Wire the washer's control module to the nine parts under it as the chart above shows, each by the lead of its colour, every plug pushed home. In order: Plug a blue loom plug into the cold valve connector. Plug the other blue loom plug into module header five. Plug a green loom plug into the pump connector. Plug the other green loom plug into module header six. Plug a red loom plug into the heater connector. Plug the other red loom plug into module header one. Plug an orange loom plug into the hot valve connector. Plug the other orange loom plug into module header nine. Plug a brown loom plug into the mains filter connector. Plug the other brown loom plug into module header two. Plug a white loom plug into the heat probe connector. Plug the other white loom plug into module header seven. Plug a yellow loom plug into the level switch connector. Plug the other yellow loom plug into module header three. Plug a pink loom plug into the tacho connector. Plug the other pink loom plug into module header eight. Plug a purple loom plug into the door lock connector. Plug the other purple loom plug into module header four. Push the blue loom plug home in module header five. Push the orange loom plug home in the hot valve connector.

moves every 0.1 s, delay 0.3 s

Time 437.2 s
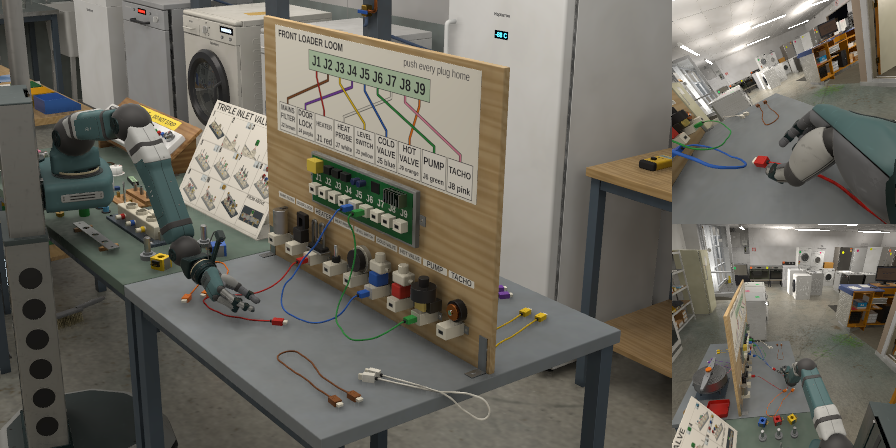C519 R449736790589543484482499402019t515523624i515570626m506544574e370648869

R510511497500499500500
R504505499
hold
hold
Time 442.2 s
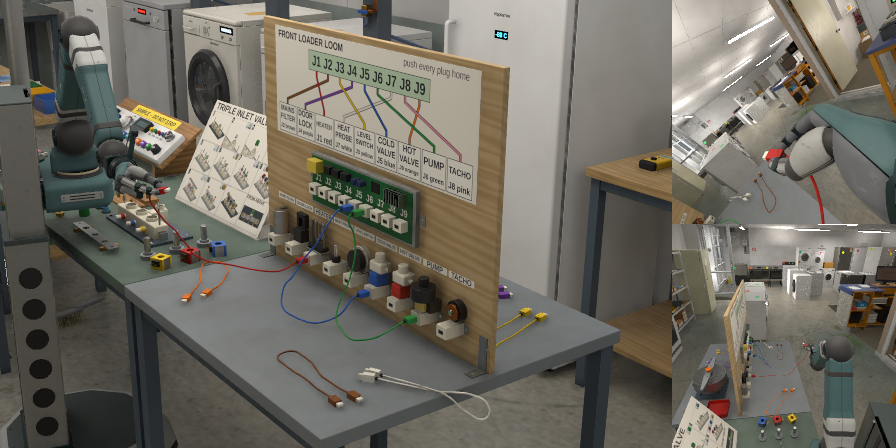C519 R398667790588518457456505411005t515532624i516559626m507545563e336597895

hold
B499500503
B496500513
B492500527
R500499500 B488500541
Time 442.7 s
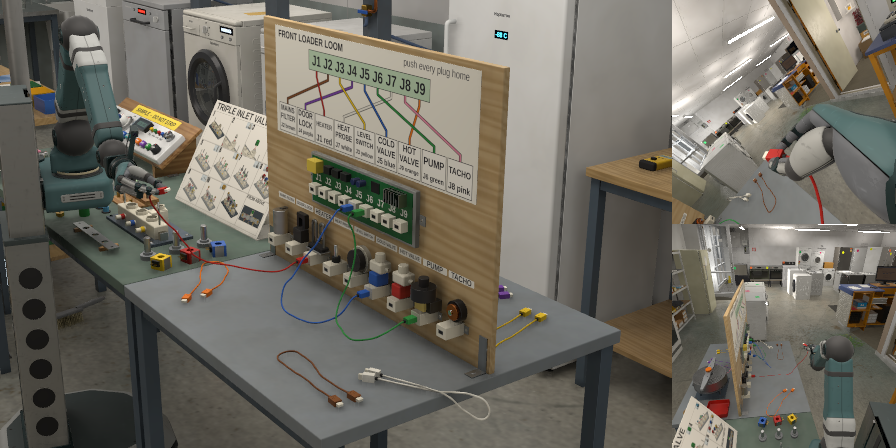C519 R398667790588518457456505411005t515532624i516559626m507545563e336597895

B485499553
R500500501 B483499562
B480499569
R500500500 B479499572
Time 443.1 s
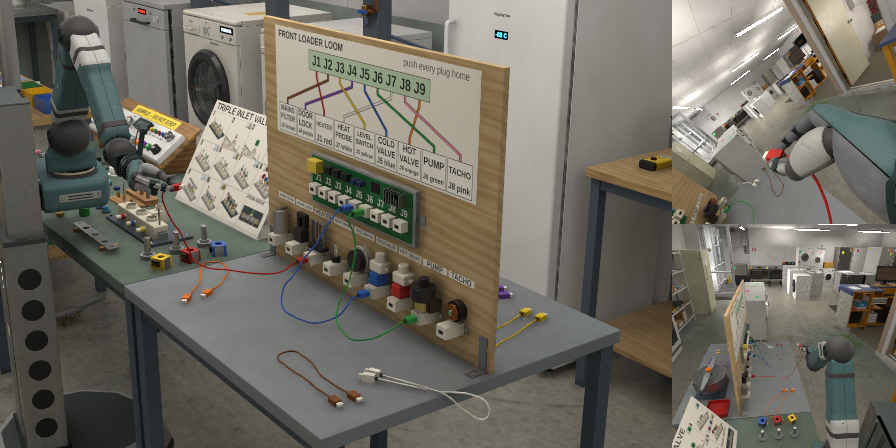C519 R407667798592518465464505407005t515532624i516559626m507545563e336597896

B479498574
B479498573
R501500501 B480499567
B482499559
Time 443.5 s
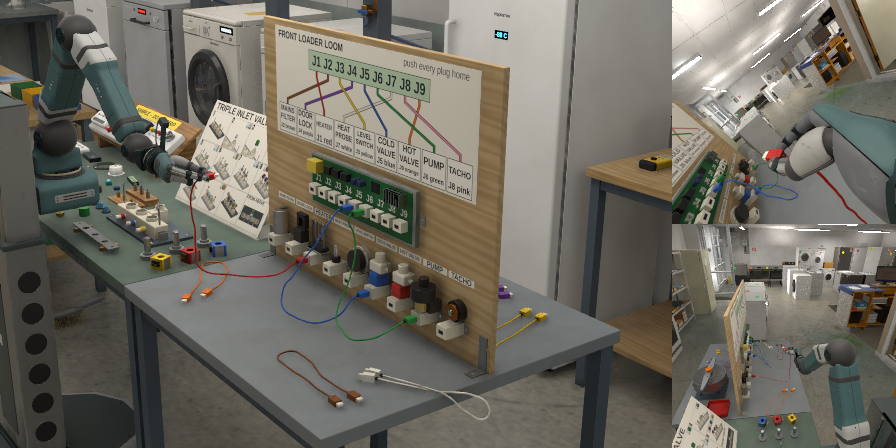C519 R424667819597518486485505401005t515532624i516559626m507545563e334597900

B485499551
B489499540
R500500500 B493499526
B497500512
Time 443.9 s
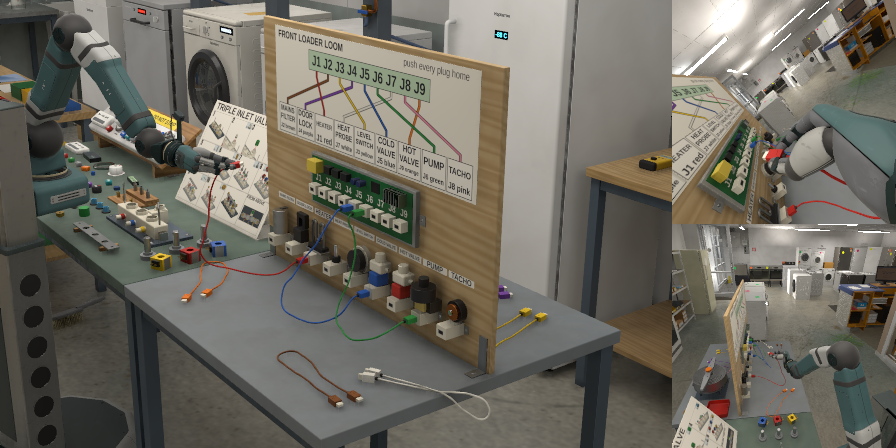C519 R435667841598518505504505400005t515532624i516559626m507545563e331597903

R500500499 B495500506
B488499510
B477499520
R499499499 B466499528
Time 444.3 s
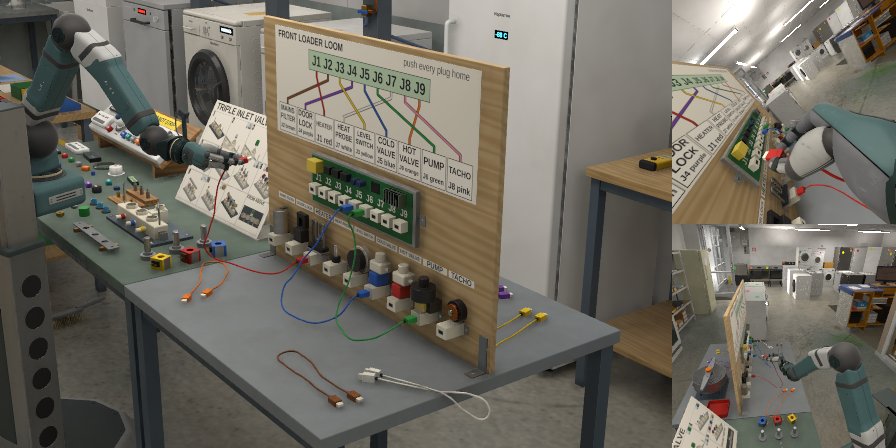C519 R438667849598518511511505401005t515532624i516559626m507545563e330597904

B457498536
B449498544
R499500500 B443497549
R499500500 B438497554
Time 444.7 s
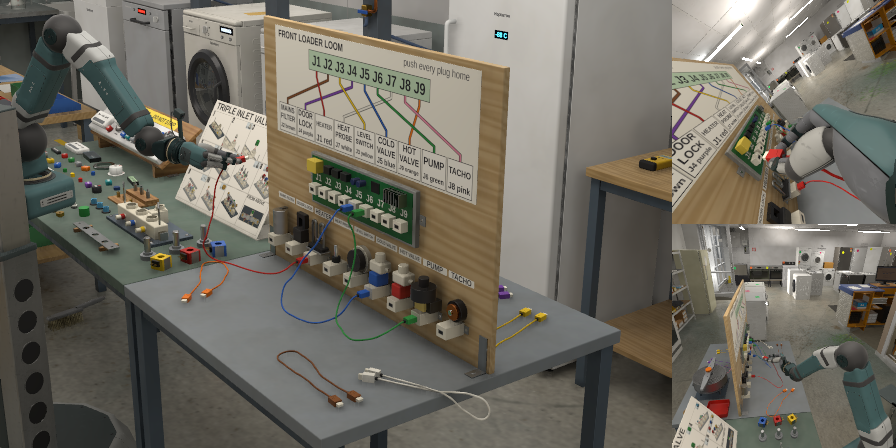C519 R436667851597518517516504401005t515532624i516559626m507545563e325597899

B435496557
B433496558
B433496557
B435497556
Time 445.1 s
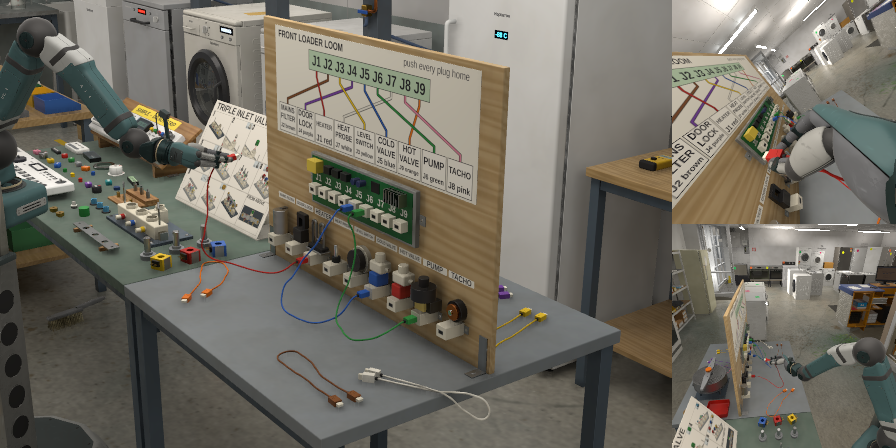C519 R429667855592518534533504406005t515532624i516559626m507545563e313597885

B439497553
B444497550
Rt503518494i503482492m500500499 B451497544
B458498536
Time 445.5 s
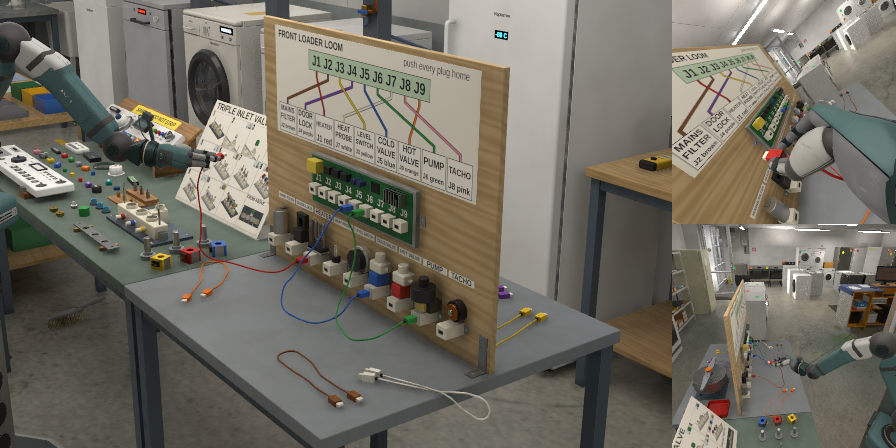C519 R423667856586518547547505412005t515532624i516559626m507545563e302597866

B467499527
R501500500 B478499518
B488499511
R500500501
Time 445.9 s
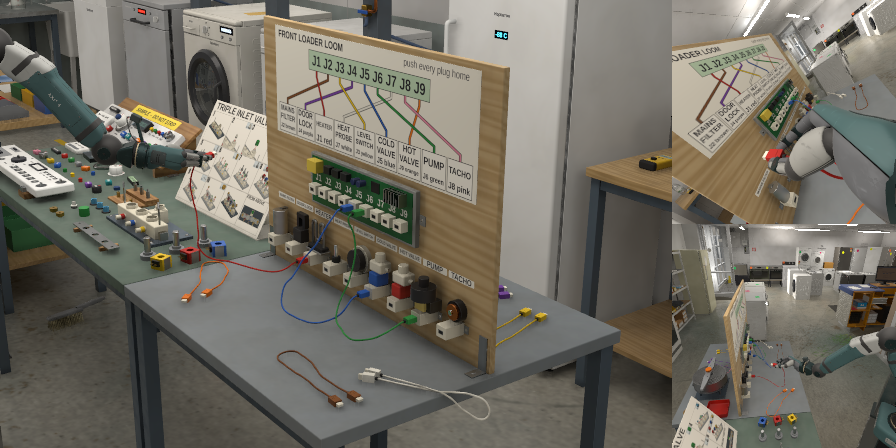C519 R416667858578518560560505420005t516532624i516559625m507545562e295597851

R500500500
hold
hold
hold
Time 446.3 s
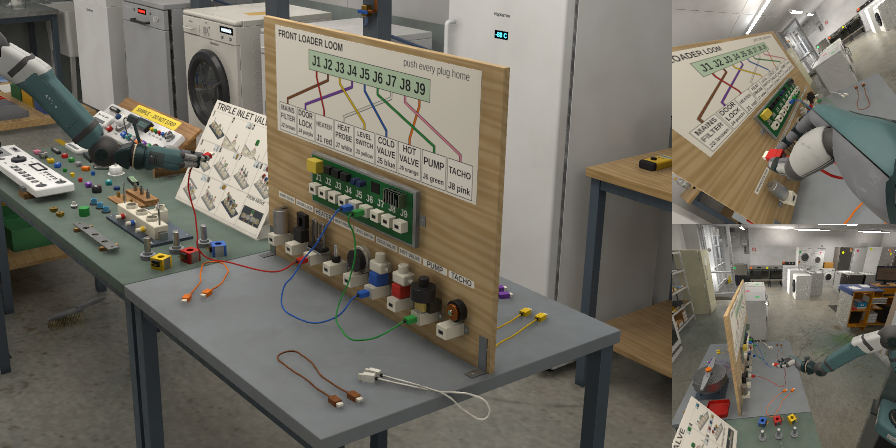C519 R415667857577518561562505421005t516532624i516559625m507545562e294597846

hold
hold
hold
hold
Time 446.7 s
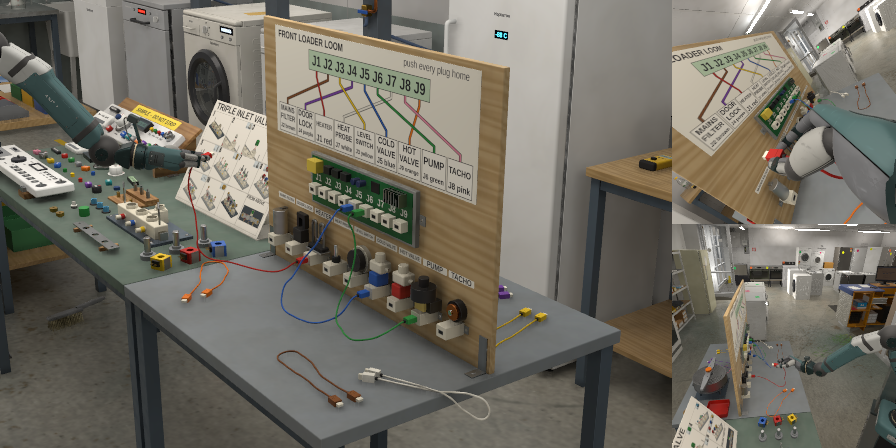C519 R415667857577518562562505422005t516532624i516559625m507545562e294597846

R511502491499502501500
R523505480498503502500
R534509469497505503500
R540511461497506504500
R542511455497506505500
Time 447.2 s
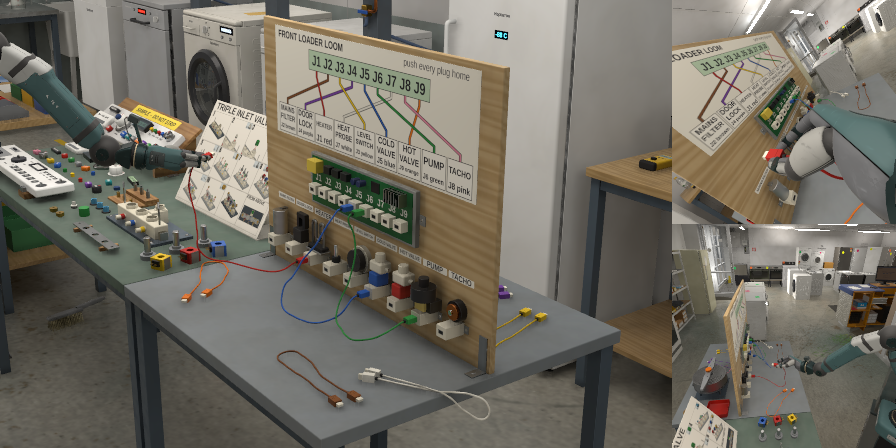C519 R416667857577518562562504422005t516532624i516559625m507545562e295598846

R542511452496506505500
R541511450496506505500
R541512453497506504500
R545516475498502503500
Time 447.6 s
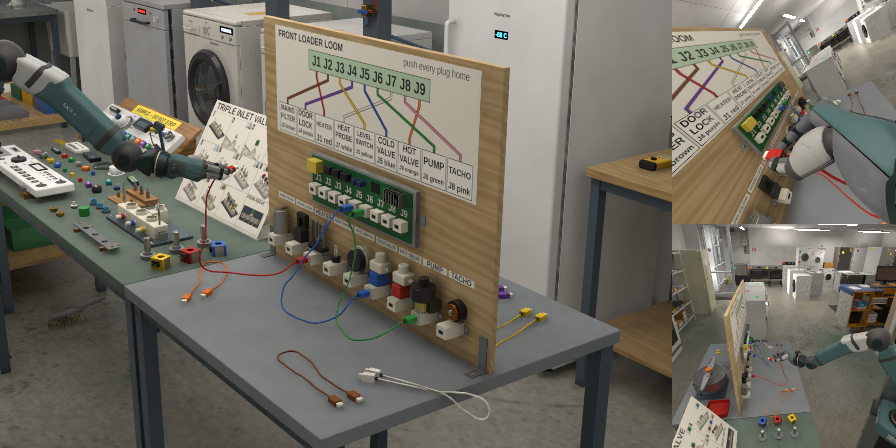C519 R433672841580526554555504416005t516532624i516559625m507545562e306605841

R550519500499499502500
R550516518499497501500
R545511525499496500500
R532505521500497499500
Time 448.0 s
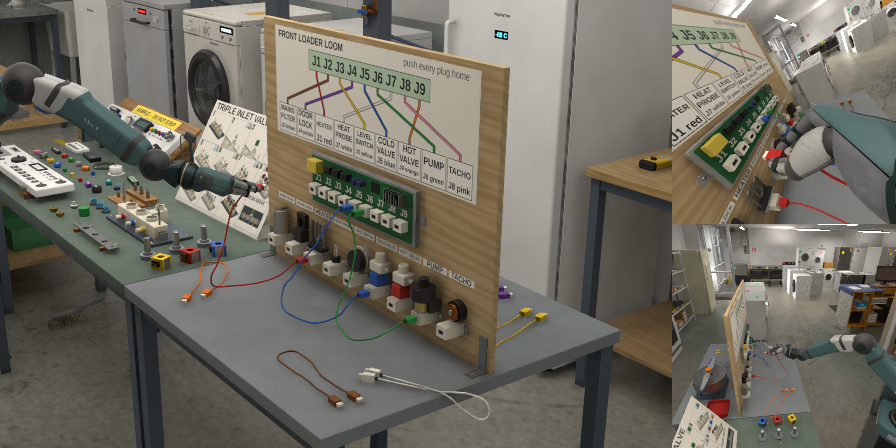C519 R449677824582533547549504413005t516532624i516559625m507545562e318619835

R520501514500498499500
R509499506
hold
hold
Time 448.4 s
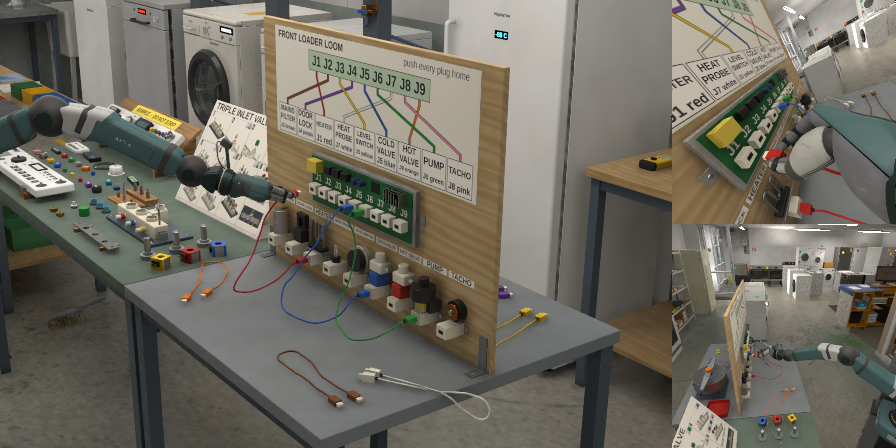C519 R470683832579535551553504416005t516532624i516559625m507545562e330637837

hold
hold
hold
hold
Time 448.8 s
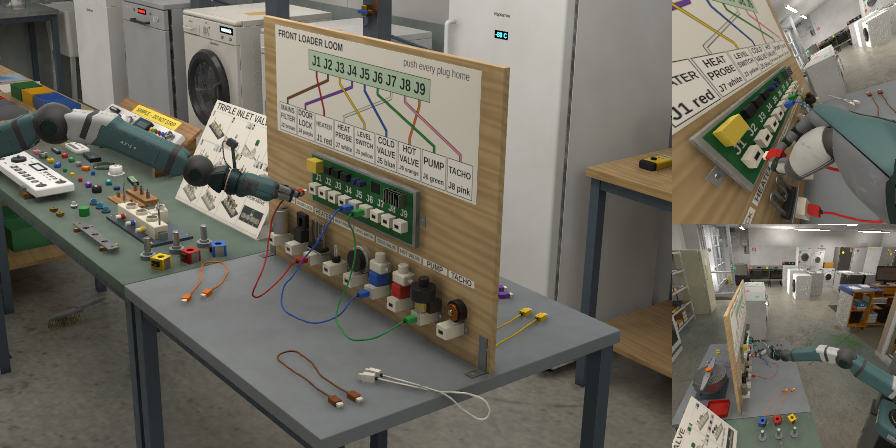C519 R473683834578534552554503416005t516532624i516559625m507545562e332641838

R502500502501500500500
R505500504
R506500505
R506499505
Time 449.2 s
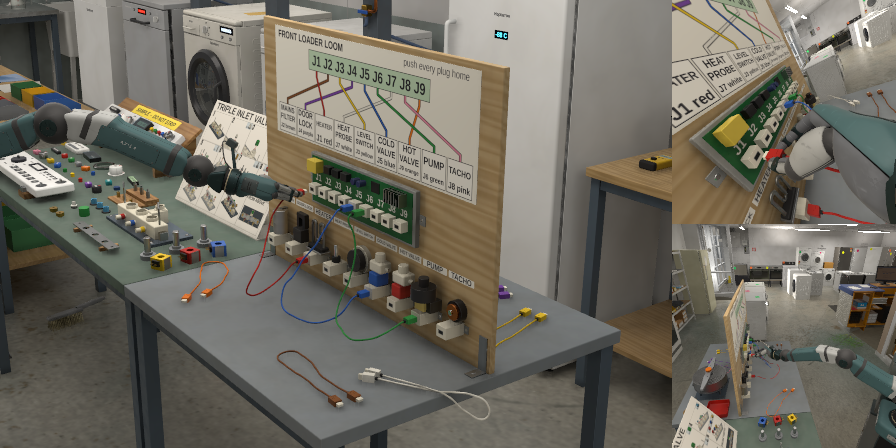C519 R473683834578534552554503416005t516532624i516559625m507545562e332641838

R505500504500500500500
R505499504501500499500
R504499503503501495500
R503499502505501492500
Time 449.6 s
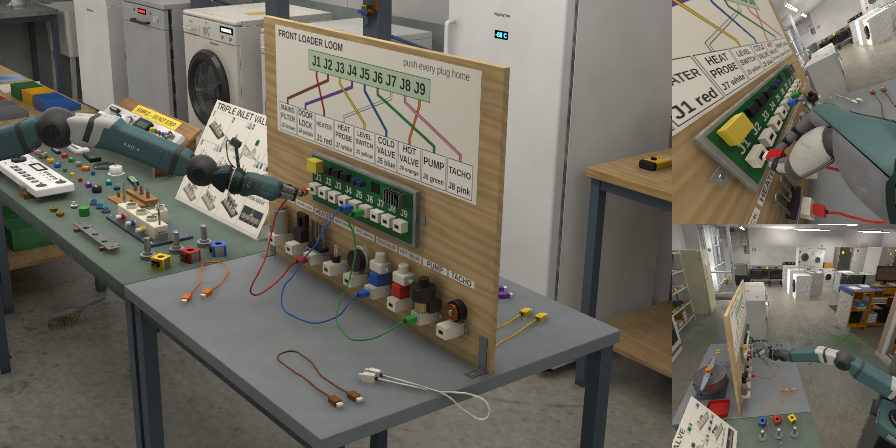C519 R475683836578533553555504416005t516532624i516559625m507545562e333644839

R503499502506501490500
R502500502507501490500
hold
hold
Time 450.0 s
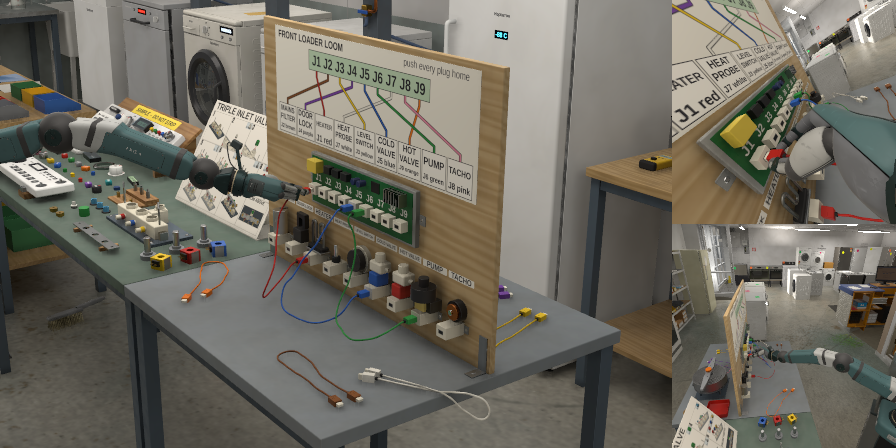C519 R477683837580526554555504416005t515532624i516559625m507545562e334647839

R501500501500500499500
hold
hold
hold
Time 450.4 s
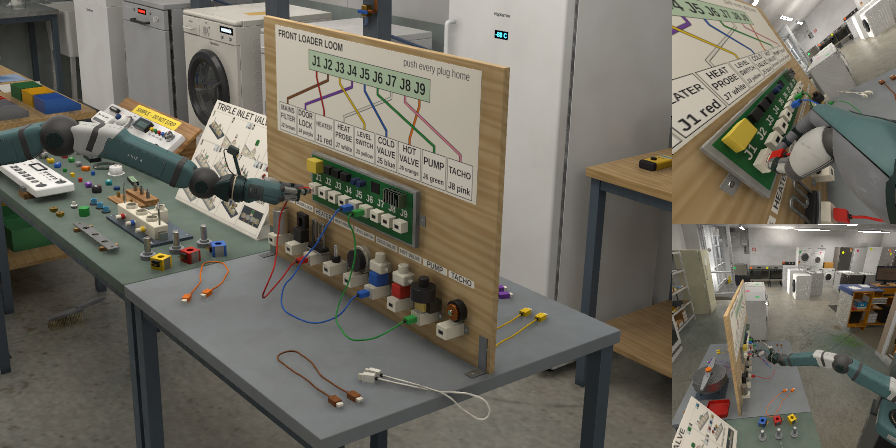C519 R477682837583516554554504416005t516532624i516559625m507545562e334648839

hold
hold
hold
hold
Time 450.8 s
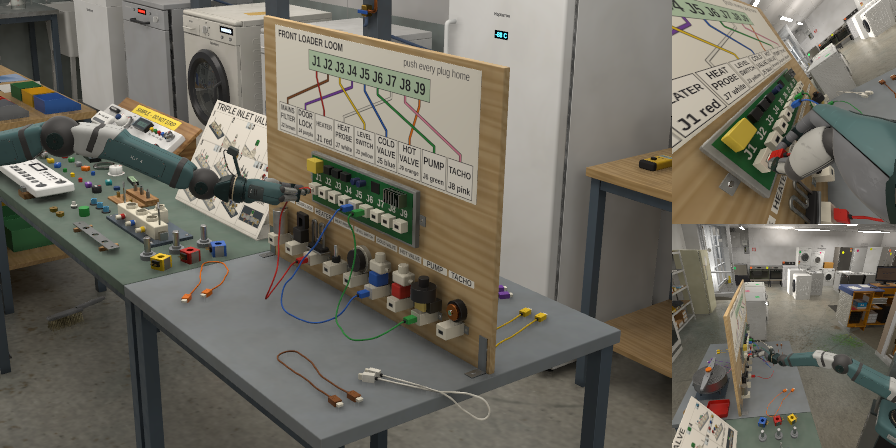C519 R477682837583516554554504416005t516532624i516559625m507545562e335649839

hold
Rt503526490i505475489m500500501
R502499502t503529488i506473487
hold
R502500502i505472487
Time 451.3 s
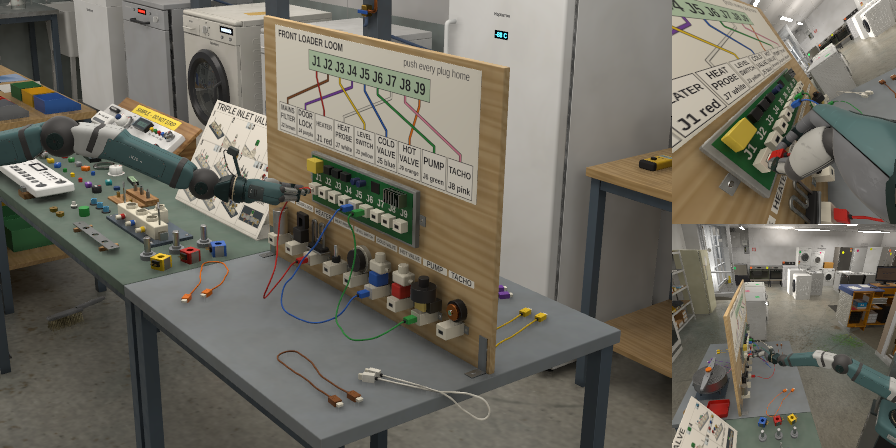C519 R478683837583516554554504416005t516532624i516559625m507545562e335649839

R503500503
R503500503t504529488
R503500504
hold
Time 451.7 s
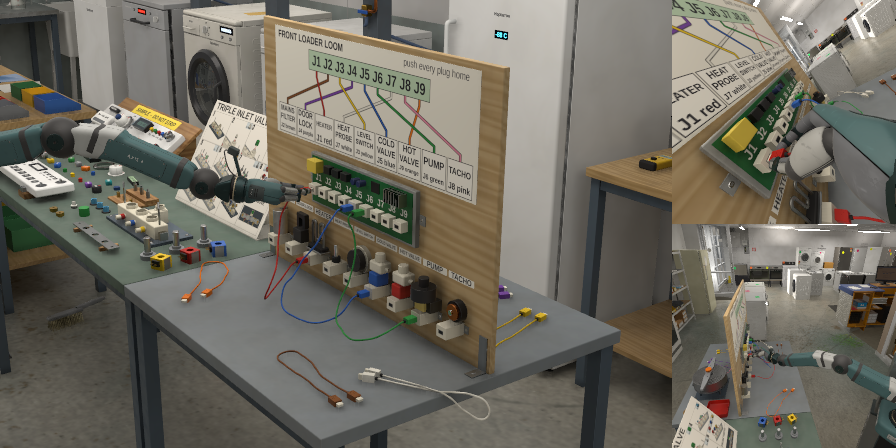C519 R478682837583516554554504416004t514532624i516559625m507545563e335649839

hold
Rt505534484i506467482
Rt506541478i507460475
R504500503500500500500t506542477i508459474
R504501504t507542477
R504501505
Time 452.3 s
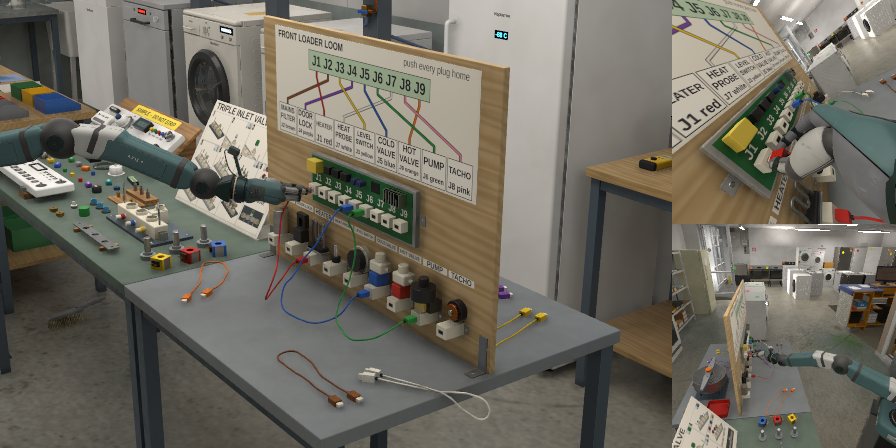C519 R478682837583516554554504416004t514533624i517559625m507545563e335650839

R505501505
R506501506500499500500
R507502507
R507502508
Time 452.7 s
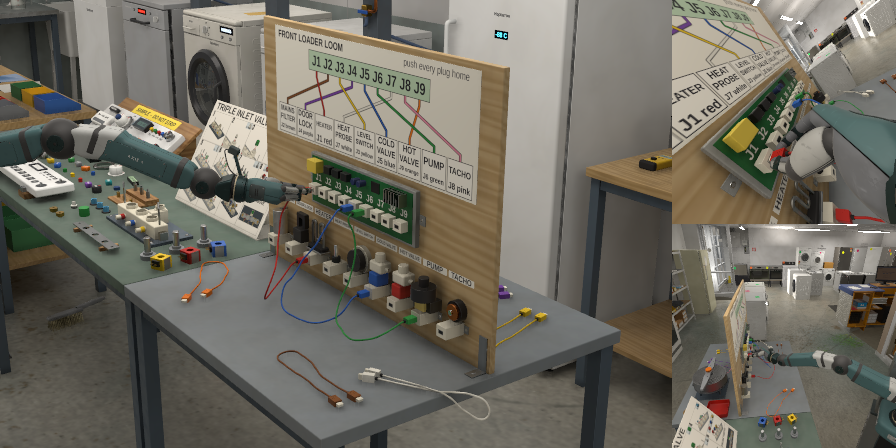C519 R478682837583516554554504416003t514534624i516559625m507545563e335650839

R508502508
hold
hold
hold
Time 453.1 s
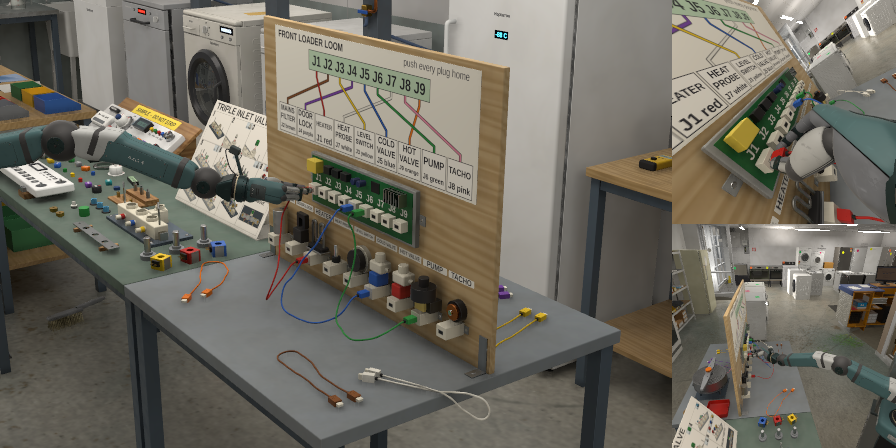C519 R479682837582516554554505416003t513534623i516559625m507545563e335652839

hold
hold
R503503506
R500503505
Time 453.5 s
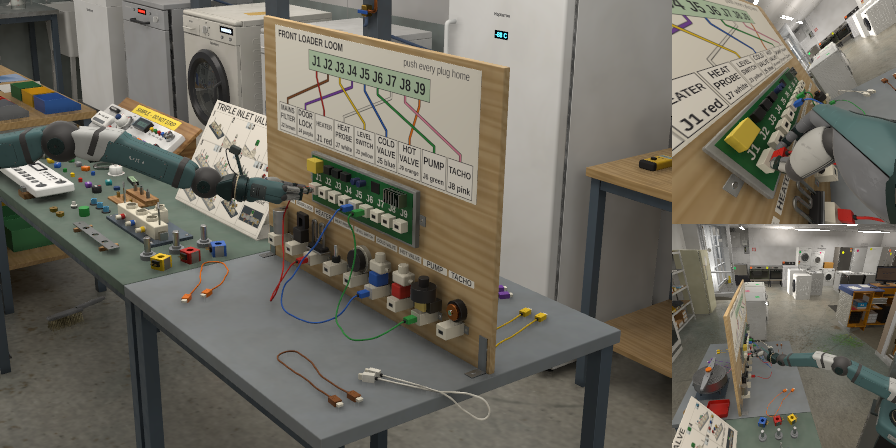C519 R479682838582515555554505416003t513534623i516559625m507545563e335652839

hold
R502502506
R504502507
R505502509
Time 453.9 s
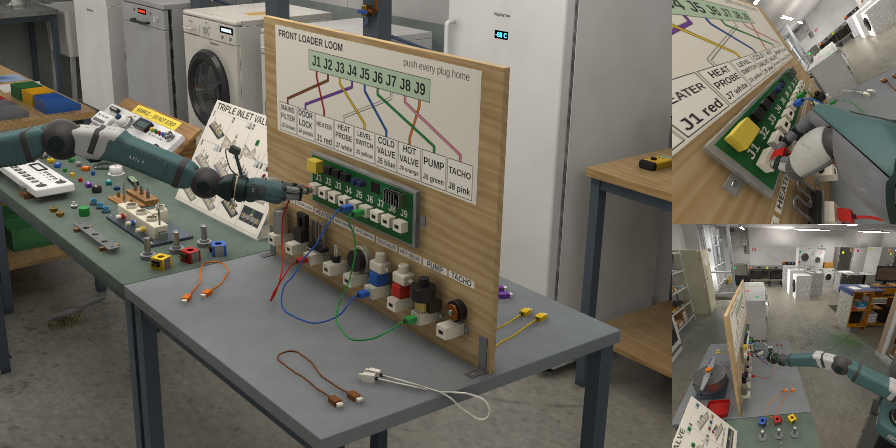C519 R478682838582515554554505416003t514534623i516560625m507545563e335650839

R506502509
R507502510
hold
hold
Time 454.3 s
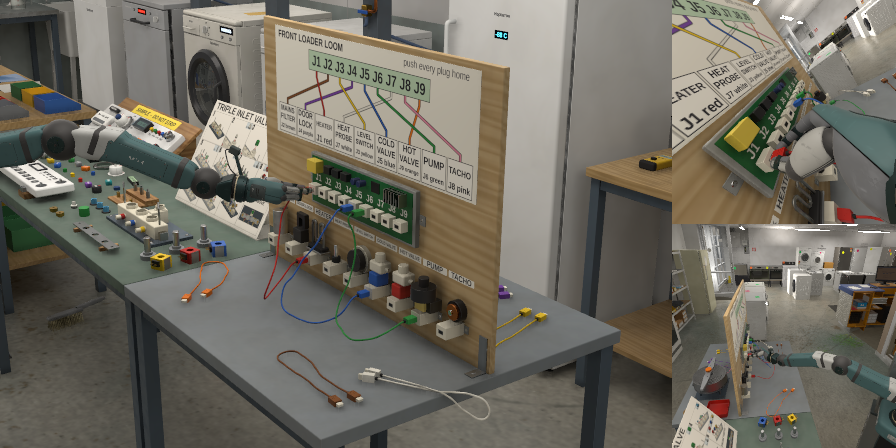C519 R479682838582515555555505416003t513535623i516560625m507545563e335651839

hold
hold
hold
R502503507t508543474i510455470
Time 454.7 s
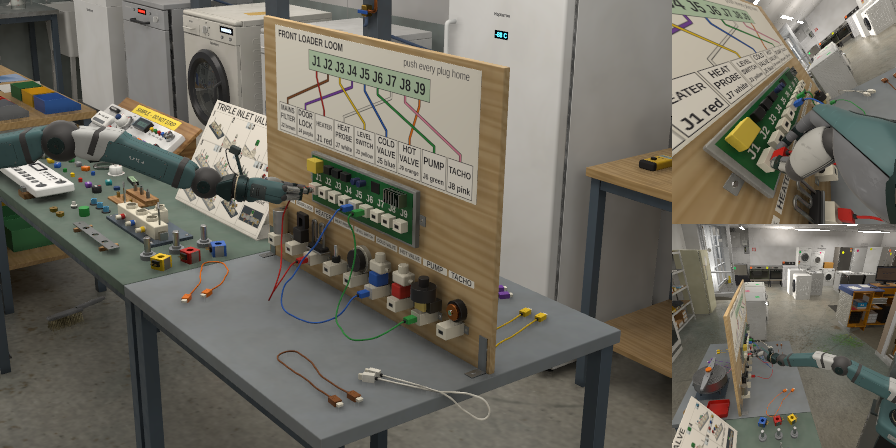C519 R479682838582515555555505416003t513535623i516560625m507545563e335652839

R499503506t509545472i511453467
Rt509545472
R502502507i511451466
R504501508
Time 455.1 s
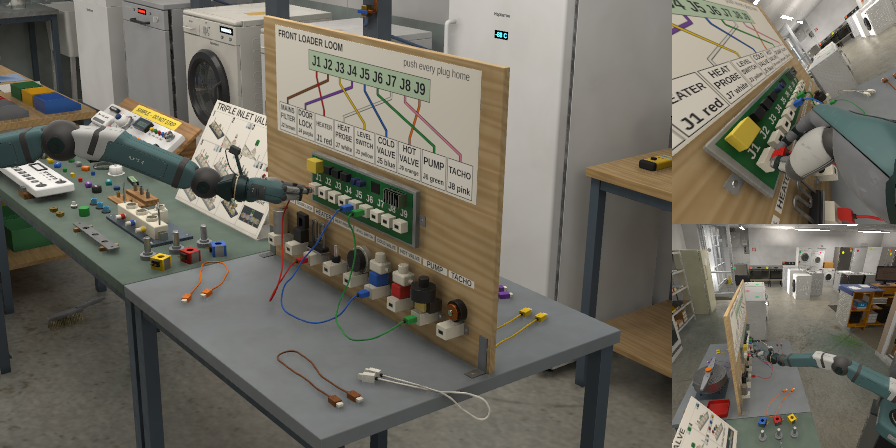C519 R478682838582515555555505416003t513535623i516561625m507545563e335651839

R506502510500499500500
R508502510
R509503510
R508503511
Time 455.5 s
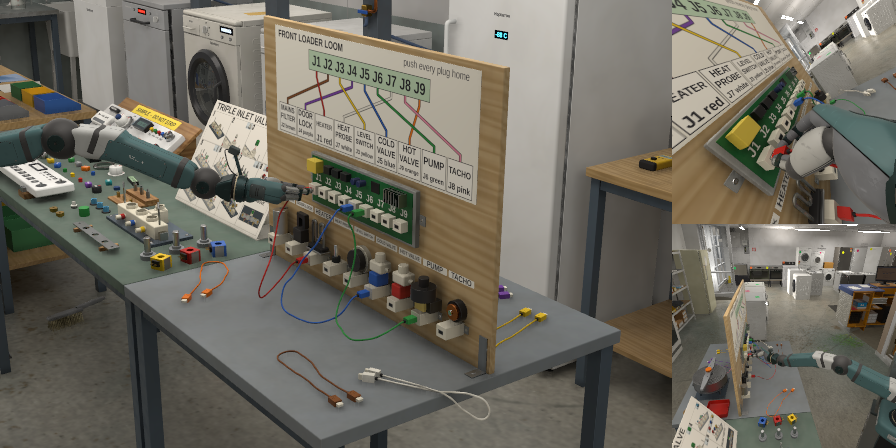C519 R478682838582515555555505416001t514538622i515563626m507545563e335650840

hold
hold
hold
hold
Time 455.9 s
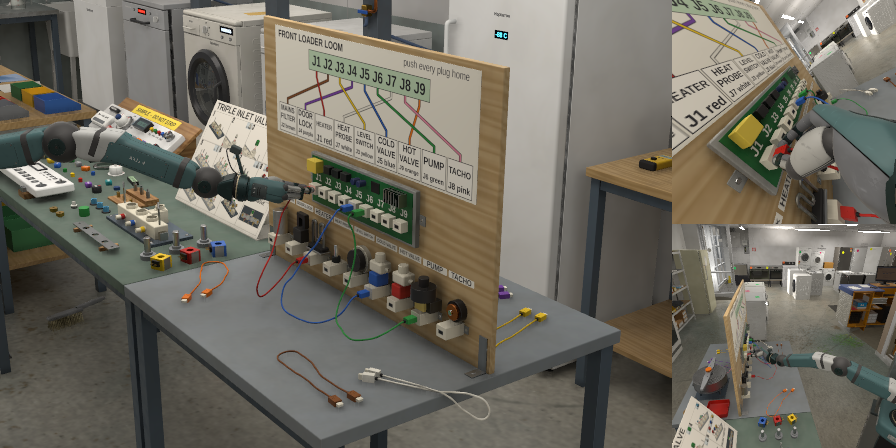C519 R479682839582515555555505417001t513539622i515564626m507545563e336652840

hold
hold
hold
R503503506
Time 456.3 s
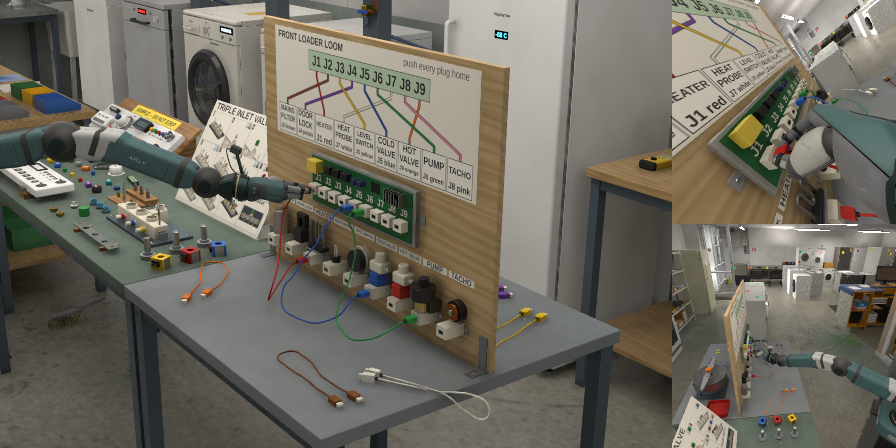C519 R479682839582515555555505417001t513539622i515564626m507545563e336653840

R500504505
R500504506
R501503506
R503503507
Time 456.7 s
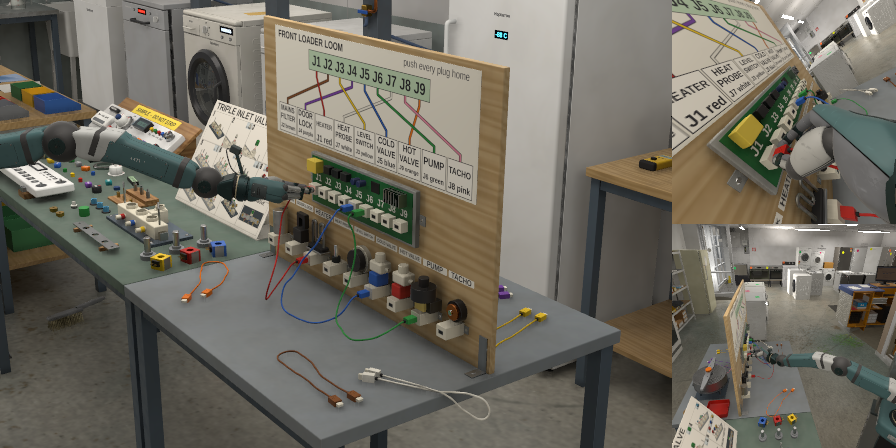C519 R479682839582515555555505417001t513539622i515565626m507545563e335652840

R504503508
R505503508
R506503509
hold
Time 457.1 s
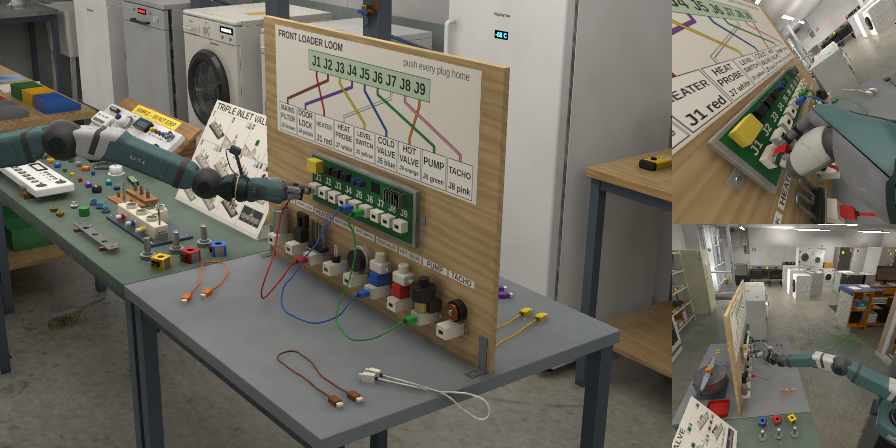C519 R479682839582515555555504417000t514540622i515566626m507545563e335652840

hold
hold
hold
hold
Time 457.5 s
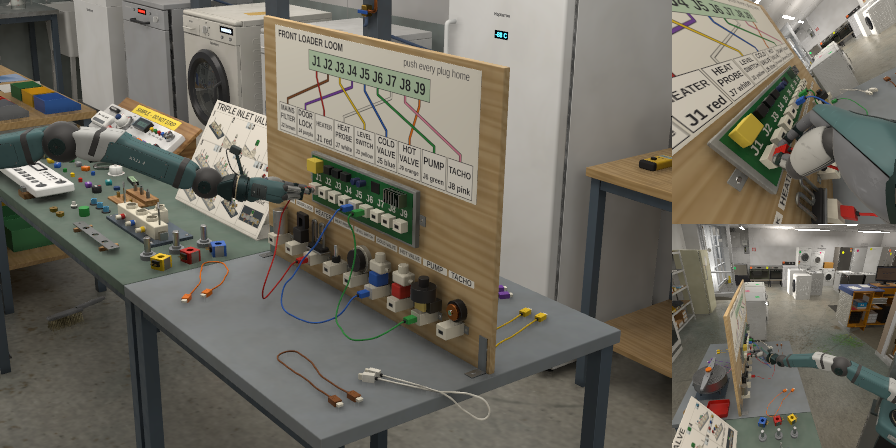C519 R479682839582515555555504417000t514540622i515565626m507545563e336652840

R503503506
R500503505
hold
R502503506
